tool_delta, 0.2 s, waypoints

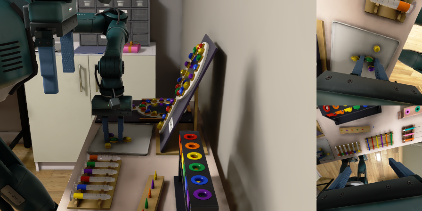R -162 168 590, 0 100 0, 1 0 -100, 110. L -129 467 980, -1 100 0, -100 -1 2, 30. Base. Camera 1290, 0 35 94, 100 -1 0

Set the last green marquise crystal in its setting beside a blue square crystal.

R500500500 L500500500500500500471
